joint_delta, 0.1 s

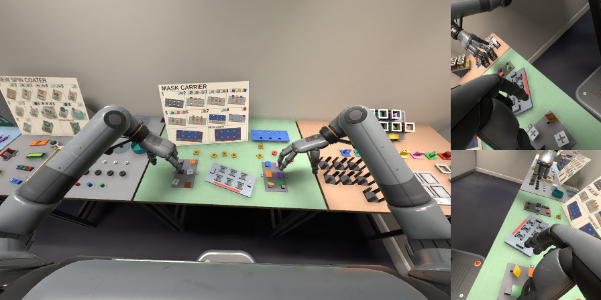R joints 12 51 -2 113 98 -101 -34, 425 -257 143, -36 5 -93, 20 98 -3, 96, tips 17 -13 122, 29 106 123, 6 107 125, -18 107 121. L joints 11 58 -8 123 97 -90 -57, 428 225 142, 1 0 -100, 16 99 0, 66, tips 17 11 123, 28 -99 125, 6 -44 75, -13 -40 67. Torso joints 719. Base. Camera 126 2 617, 62 2 -78, 3 -100 0

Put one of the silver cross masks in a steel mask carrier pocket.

Rt500500500r500500500 L498498496498496503496485t500490501i499511498m500500500r500500500 B500500500
